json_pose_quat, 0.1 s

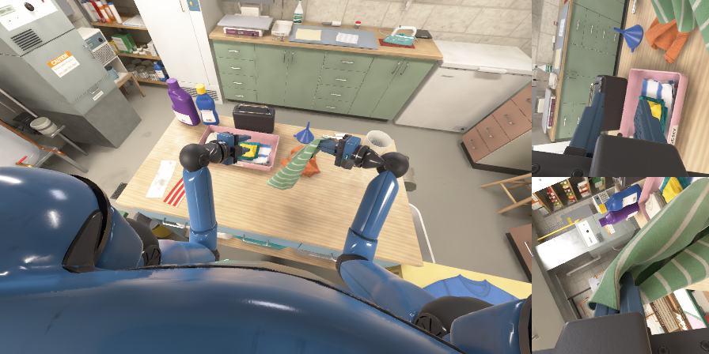R 554 -78 386, 45 85 -28, -30 -15 -94, 6. L 516 180 368, 79 -35 -51, -54 1 -84, 35. Base. Camera 98 15 851, 52 11 -85, 21 -98 0
{"right": {"position": [0.554, -0.078, 0.386], "rotation": [0.595, -0.752, 0.269, -0.085], "gripper": 0.006}, "left": {"position": [0.516, 0.180, 0.368], "rotation": [0.224, -0.548, 0.673, -0.444], "gripper": 0.035}, "base": [0.000, 0.000, 0.000]}

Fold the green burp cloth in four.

{"right": {"position": [0.553, -0.079, 0.396], "rotation": [0.602, -0.742, 0.290, -0.057], "gripper": 0.000}, "left": {"position": [0.507, 0.184, 0.373], "rotation": [0.218, -0.551, 0.673, -0.443], "gripper": 0.037}}
